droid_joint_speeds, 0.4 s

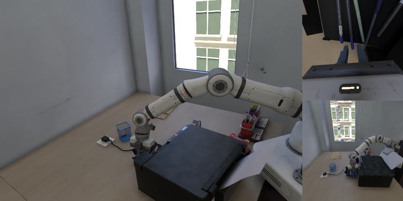R joints -65 64 59 12 55 102, 328 671 65, -13 12 -98, -68 -73 -1, 24. Torso joints 485. Base. Camera -523 786 785, 88 -19 -43, -26 -96 -9

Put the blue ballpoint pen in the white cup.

[0.00, 0.03, -0.01, 0.00, -0.03, -0.01, 0.79, 0.000, 0.000, 0.000, 0.000]
